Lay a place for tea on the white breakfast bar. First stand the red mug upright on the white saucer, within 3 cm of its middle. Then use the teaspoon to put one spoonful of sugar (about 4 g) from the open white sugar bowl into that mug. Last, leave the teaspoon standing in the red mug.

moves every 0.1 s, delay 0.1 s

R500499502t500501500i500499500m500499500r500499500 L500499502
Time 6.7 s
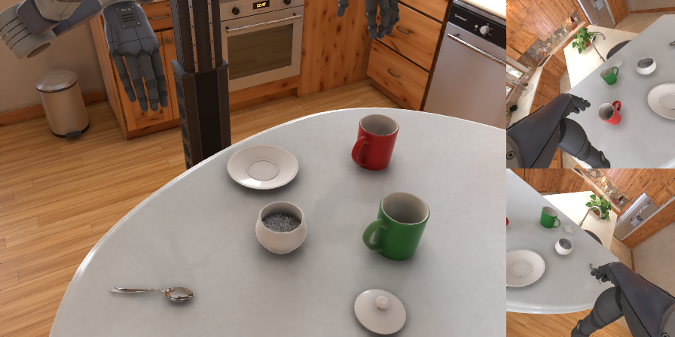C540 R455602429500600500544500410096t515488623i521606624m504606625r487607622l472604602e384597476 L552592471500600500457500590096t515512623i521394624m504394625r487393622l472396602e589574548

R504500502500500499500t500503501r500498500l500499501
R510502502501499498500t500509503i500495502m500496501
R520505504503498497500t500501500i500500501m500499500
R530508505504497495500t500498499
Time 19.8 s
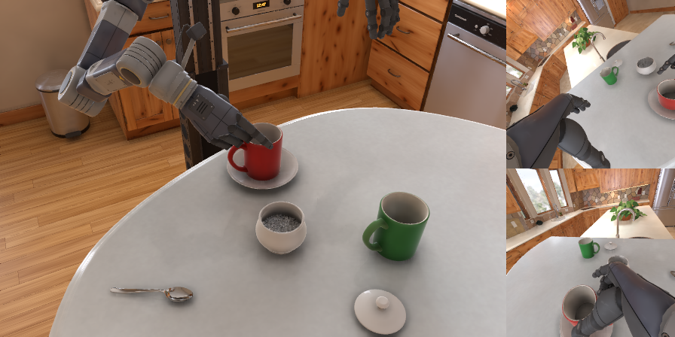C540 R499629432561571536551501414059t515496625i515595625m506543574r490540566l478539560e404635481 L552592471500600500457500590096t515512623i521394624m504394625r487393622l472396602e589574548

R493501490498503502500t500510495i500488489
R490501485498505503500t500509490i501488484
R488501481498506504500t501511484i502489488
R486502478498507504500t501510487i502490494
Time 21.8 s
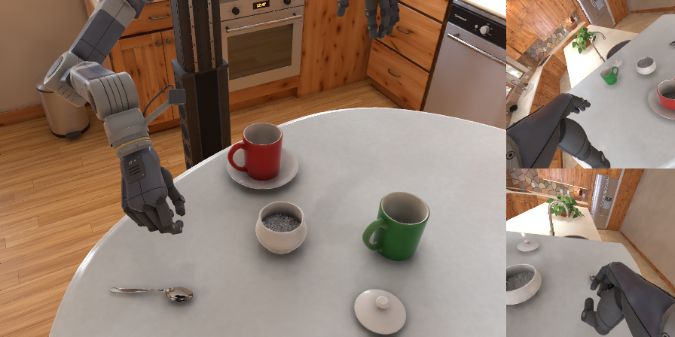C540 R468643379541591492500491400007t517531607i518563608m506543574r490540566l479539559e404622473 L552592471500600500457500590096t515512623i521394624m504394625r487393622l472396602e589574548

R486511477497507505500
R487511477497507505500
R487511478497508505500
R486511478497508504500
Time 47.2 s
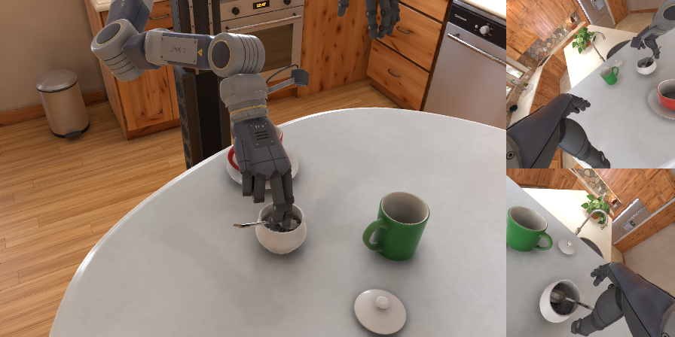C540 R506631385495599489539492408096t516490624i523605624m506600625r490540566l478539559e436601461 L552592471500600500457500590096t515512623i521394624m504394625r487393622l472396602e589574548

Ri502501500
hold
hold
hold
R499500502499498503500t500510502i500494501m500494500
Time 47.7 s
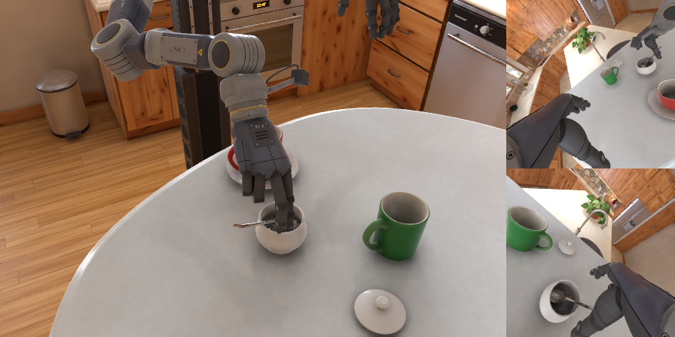C540 R506631385495599489539492408096t515488623i524605624m506606626r490540566l478539559e436601461 L552592471500600500457500590096t515512623i521394624m504394625r487393622l472396602e589574548

R499500502498495506500t500517502i500487501m500488500
R499500503497490510500t500515501
R498500504495485514500t500510500i500494499m500489500e503493499
R497500504493482518500t500509499i500492499m500489499
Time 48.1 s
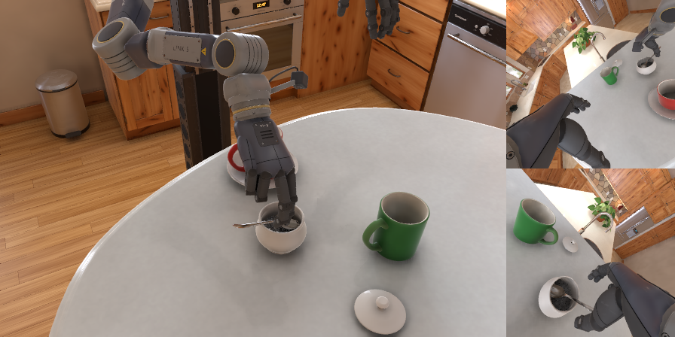C540 R505631386482597483553495415072t515505625i524592626m506593626r490540566l478539559e437599461 L552592471500600500457500590096t515512623i521394624m504394625r487393622l472396602e589574548

R497500504493480521500t500511500i500490500m500489500
R497500505493479522500t500511500i500490500m500488500
R497499505493478522500t500510500i500489500m500488500
R496499504493478522500t500509500i500489500m500488500
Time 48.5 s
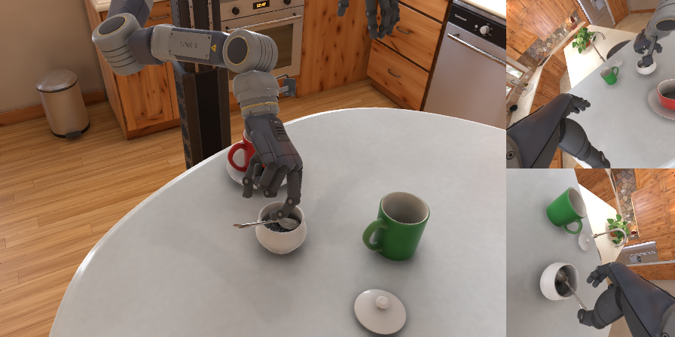C540 R503631386459582460579511440042t515520625i524577626m506575625r490540566l478539559e437597461 L552592471500600500457500590096t515512623i521394624m504394625r487393622l472396602e589574548

R495498504494479522500t500509500i500487500m500488500
R495498505494479522500m500493500e499492499
R494498505494479522500t500504499i500496499m500497499r500500499
R494498504494479522500t500502500i500496500m500497500r500501500
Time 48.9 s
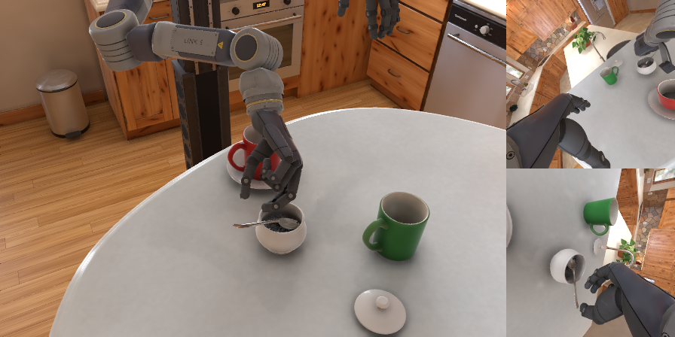C540 R501630387450564441587532462025t515527624i524566625m506567625r490540566l478539559e435594461 L552592471500600500457500590096t515512623i521394624m504394625r487393622l472396602e589574548

R494498504494479522500t500502500i500498500m500499500r500501500
R494498505494479522500t500505499i500496499m500497499r500500499l501501499
R493498504494479522500t500501500i500498500m500499500r500499500l501500500
R492498504494479523500t500504499i500497500m500498500r500500499l500500499
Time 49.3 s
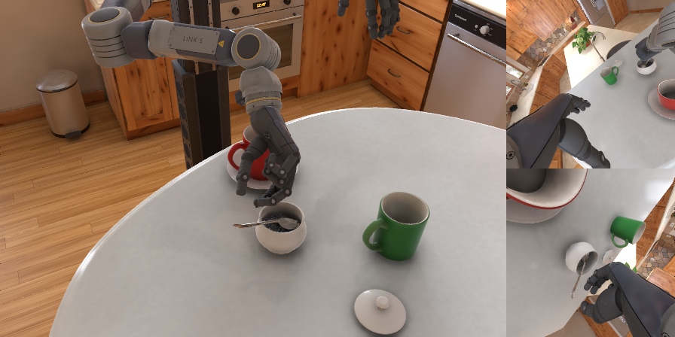C540 R499628387457538418577562488018t515530624i524563625m506564625r490540566l479539559e432593460 L552592471500600500457500590096t515512623i521394624m504394625r487393622l472396602e589574548

R493498504494479523500t500500501i500501500r500500501l500500501e492491499
R492499503495479522500i500501500
R492500503495479522500
R492502503494480523500m500501500
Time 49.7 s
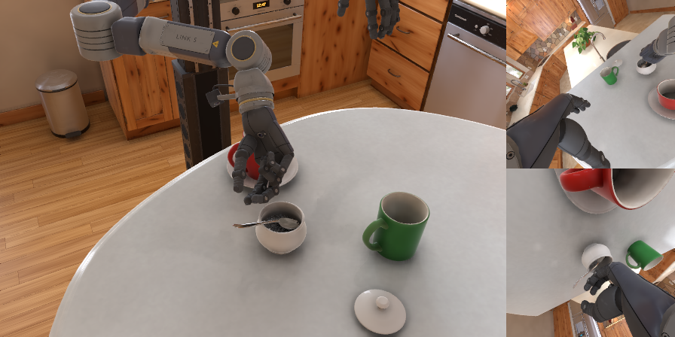C540 R497628388476518405552585503018t515530625i524563625m506563625r490540566l479539560e426589460 L552592471500600500457500590096t515512623i521394624m504394625r487393622l472396602e589574548

R492503503494480523500
R492505503494480523500e490492501
R491506502494480523500e491491501
R491508502494480523500e489491502
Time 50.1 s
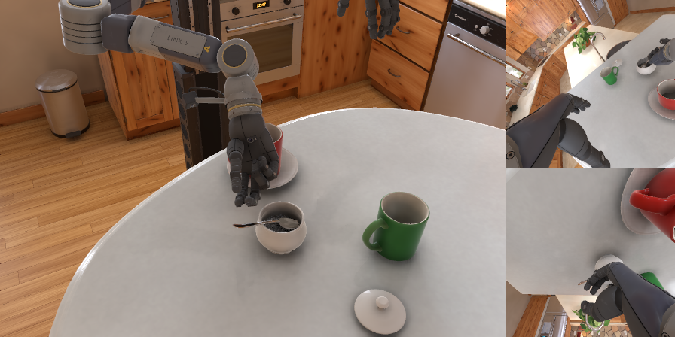C540 R494630388503505400517598505018t515530625i524563625m506564625r490540566l479539560e421586461 L552592471500600500457500590096t515512623i521394624m504394625r487393622l472396602e589574548

R491510502494480524500
R492512502494480524500
R492514501495480523500
R492514501495483520500
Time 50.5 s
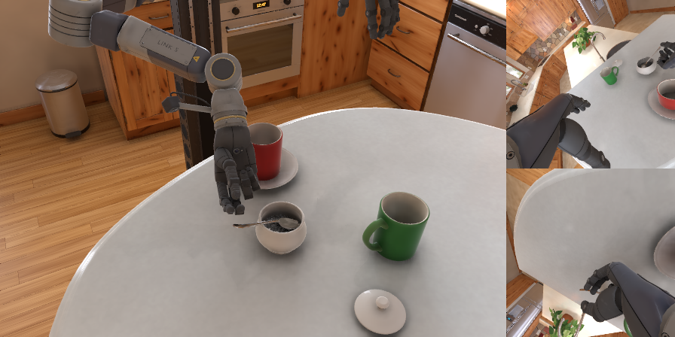C540 R492635389529502404484599498018t515530625i524563625m506564625r490540566l479539560e416583462 L552592471500600500457500590096t515512623i521394624m504394625r487393622l472396602e589574548

R493512501495486517500
R496509502497489513500
R497505501498493508500
R498502501499497504500
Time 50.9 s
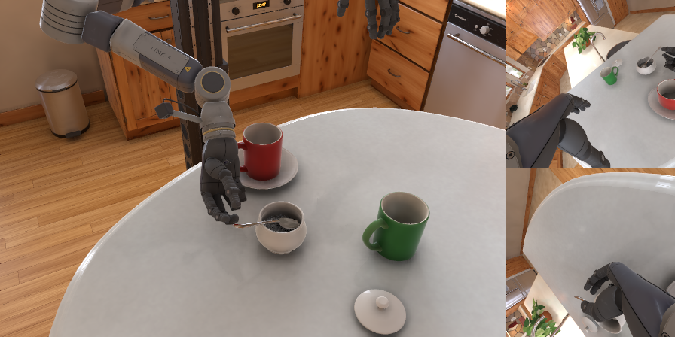C540 R491640389545505411465593488018t515530625i524563625m506564625r490540566l479539560e415581462 L552592471500600500457500590096t515512623i521394624m504394625r487393622l472396602e589574548

hold
hold
hold
hold
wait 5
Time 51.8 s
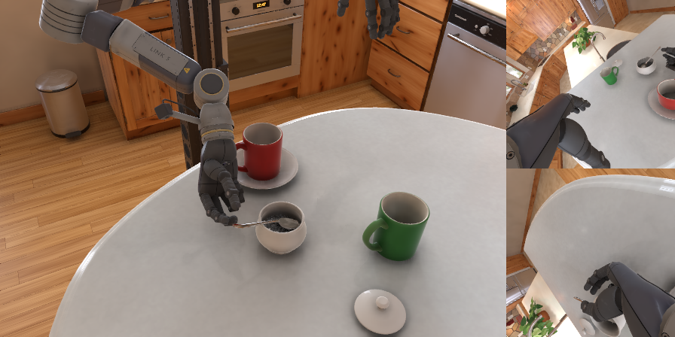C540 R491640389545505411465593488018t515530625i524563625m506564625r490540566l479539560e415581462 L552592471500600500457500590096t515512623i521394624m504394625r487393622l472396602e589574548

hold
hold
R501499499
R502499495499499501500
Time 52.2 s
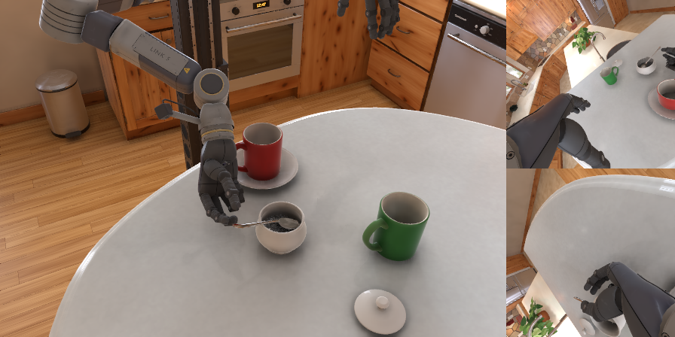C540 R491640389545505411465593488018t515530625i524563625m506564625r490540566l479539560e415581462 L552592471500600500457500590096t515512623i521394624m504394625r487393622l472396602e589574548

R504499491498499502500
R506499488498499503500
R506499488
R505499490
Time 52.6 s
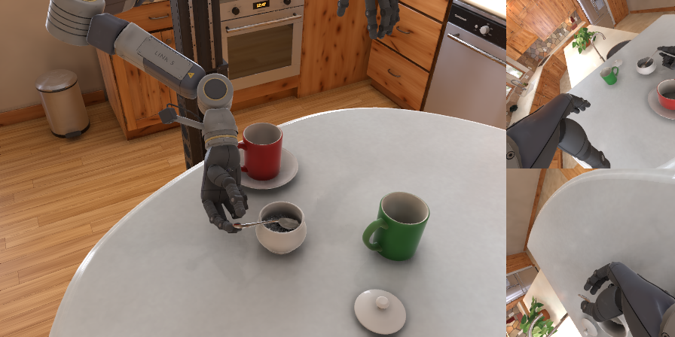C540 R493640383546505411462591485018t515530625i524563625m506564625r490540566l479539560e419583462 L552592471500600500457500590096t515512623i521394624m504394625r487393622l472396602e589574548

R504499494
R501499496
hold
hold
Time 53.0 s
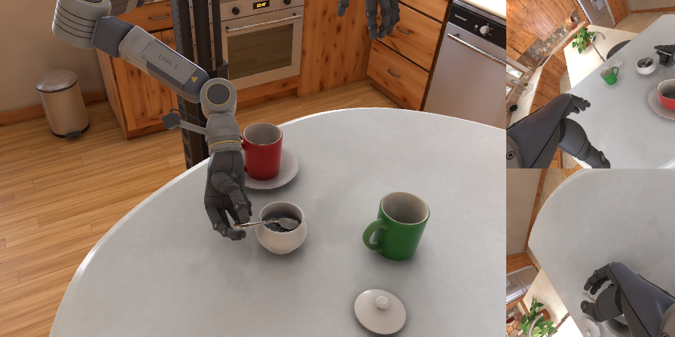C540 R494640381546505411462591485018t515530625i524563625m506564625r490540566l479539560e420583461 L552592471500600500457500590096t515512623i521394624m504394625r487393622l472396602e589574548

hold
hold
hold
hold
hold
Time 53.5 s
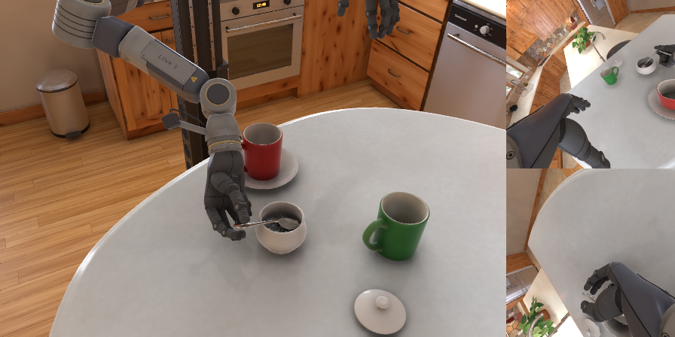C540 R494640381546505411462591485018t515530625i524563625m506564625r490540566l479539560e420583461 L552592471500600500457500590096t515512623i521394624m504394625r487393622l472396602e589574548

hold
hold
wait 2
R501500502
R503500502t500506499i500496500m500497500
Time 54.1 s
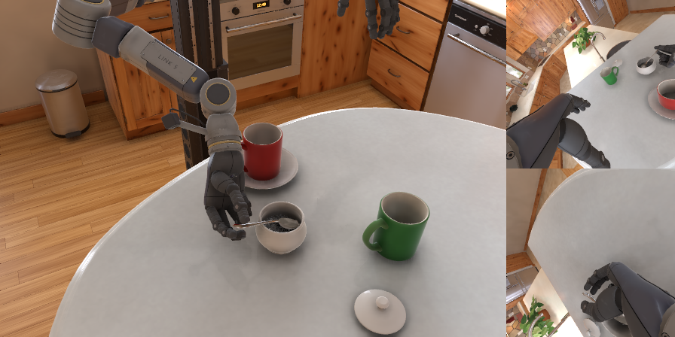C540 R494640381546505411462591485018t515530625i524563625m506564625r490540566l479539560e421583461 L552592471500600500457500590096t515512623i521394624m504394625r487393622l472396602e589574548

Rt500507499i500495500m500496500
R500499502i500495500m500496501
Rt500504500i500495500m500496500
Rt500503500i500495500m500495500
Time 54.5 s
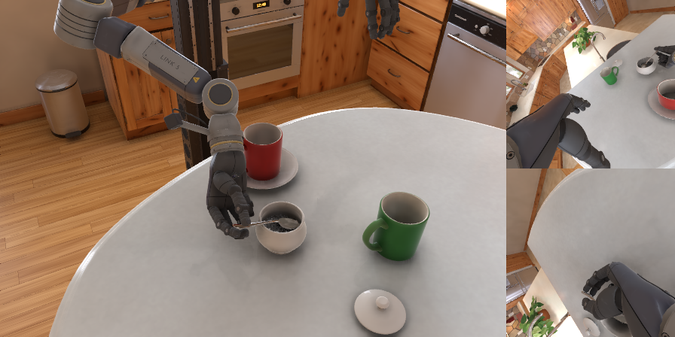C540 R495640381546505411462591485006t515537624i524557626m506559626r490540566l479539560e421584461 L552592471500600500457500590096t515512623i521394624m504394625r487393622l472396602e589574548

Rt500503500i500494500m500495500
Rt500504500i500495500m500495500
Rt499500500i500498499m500495499
Rt500504499i499497499m500499499r500500499l500500499
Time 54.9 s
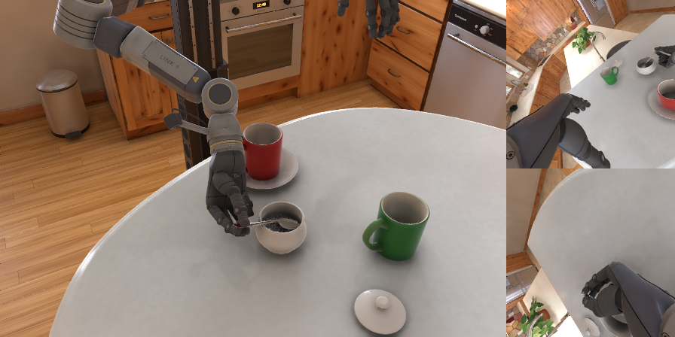C540 R495640381546505411462591485000t515539625i524553626m506553626r490540566l479539560e421584461 L552592471500600500457500590096t515512623i521394624m504394625r487393622l472396602e589574548

Rt501509497i499496498m500498498r500500497l500500498
R500499502500500501500t501512495i498495498m500497498l501500497
R499497502499501502500t501511496r500500497
R499494503498503504500t501511496i498493498m500495498r500500497l501501497
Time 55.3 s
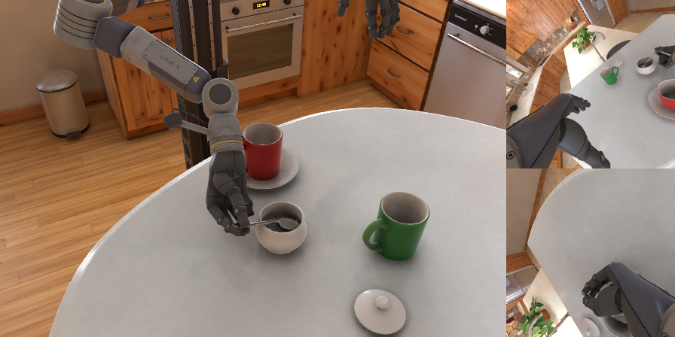C540 R495640381546505411461591485000t515541624i524553626m506554625r490540564l479539557e422583461 L552592471500600500457500590096t515512623i521394624m504394625r487393622l472396602e589574548

R499491505497506508500r500500497
R499487506495509512500r500500497l500500498e525491500
R499484506494510513500r500500497l500500498e529490501
R499484506494510514500
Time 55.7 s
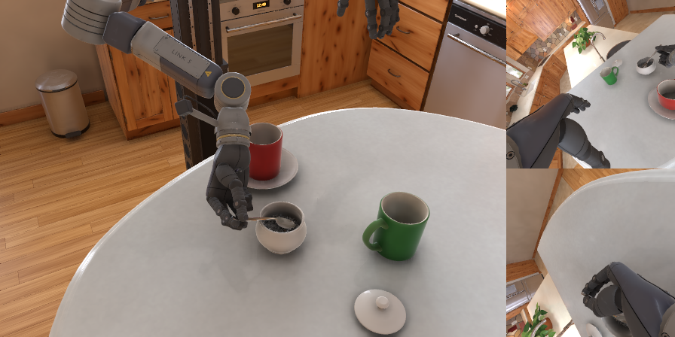C540 R494635383536505407448584485000t515540624i524552626m507553625r490540560l479540554e430579461 L552592471500600500457500590096t515512623i521394624m504394625r487393622l472396602e589574548

R499486506494508515500r500501497l500501498
R500487505495507515500
R502489504495505515500
R504491503495502516500r499501499l500501499
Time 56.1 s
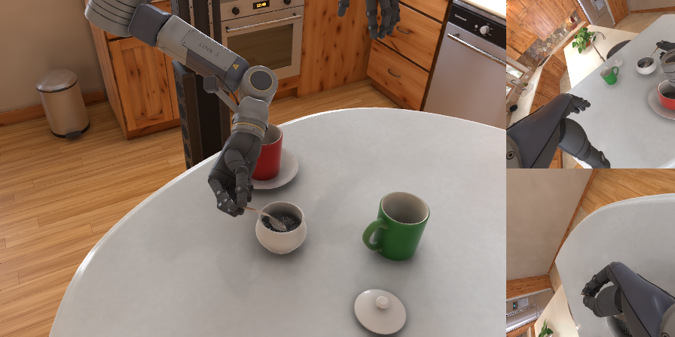C540 R494629384523504403428568486000t515540624i524552626m507553625r490541557l479541552e441578462 L552592471500600500457500590096t515512623i521394624m504394625r487393622l472396602e589574548

R504494503495500516500
R503497503496500513500
R502503502497500507500t502511496m499496498r500502499e509513500
R501507501499500501500
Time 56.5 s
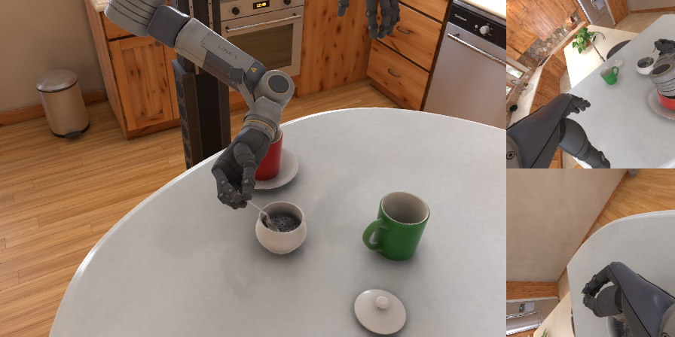C540 R496628385522502402415550482000t515540624i524552626m506553625r490542556l478542551e447581463 L552592471500600500457500590096t515512623i521394624m504394625r487393622l472396602e589574548

R500510502502500495500
R501511502503500490500
R500511501504500486500
R499510501504500485500
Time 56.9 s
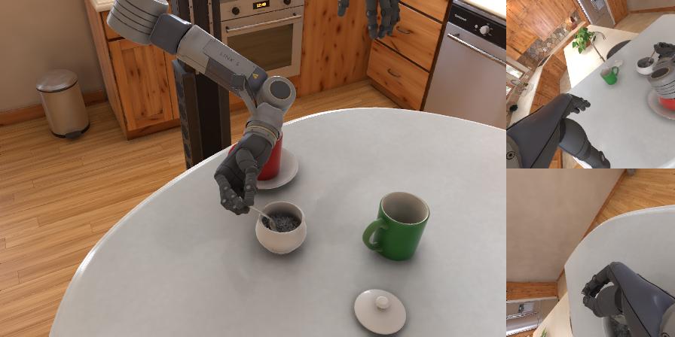C540 R497632385522503403421559484000t515540624i524552626m506553625r490543556l478542551e445583462 L552592471500600500457500590096t515512623i521394624m504394625r487393622l472396602e589574548

R498509501504500485500
R497509501504500485500
R497508501504500485500
R496506500504500485500
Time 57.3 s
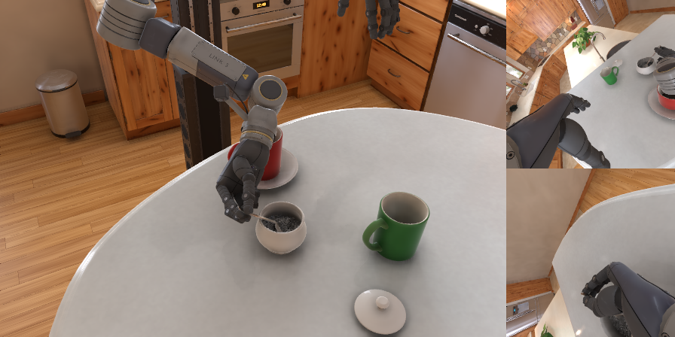C540 R496637385523504403439578489000t515540624i524552626m506553625r490543556l478542551e438585461 L552592471500600500457500590096t515512623i521394624m504394625r487393622l472396602e589574548

R495505500505500485500
R494505500505500485500
R493504500504499485500
R492504499504499485500
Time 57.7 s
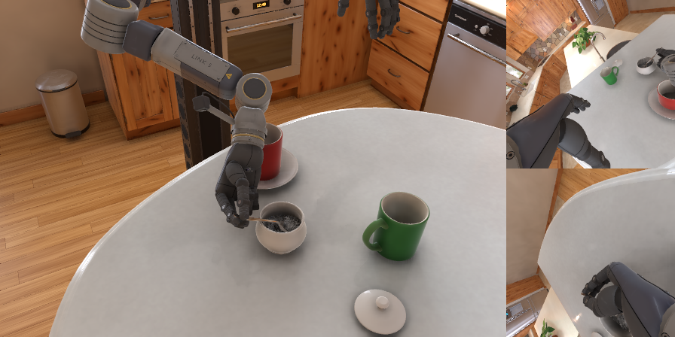C540 R495639385524506403456590494000t515540624i524552626m506553625r490543556l478542551e429587460 L552592471500600500457500590096t515512623i521394624m504394625r487393622l472396602e589574548

R492504499504500486500
R493503499504500486500
R494503499504500485500
R494504500504500485500
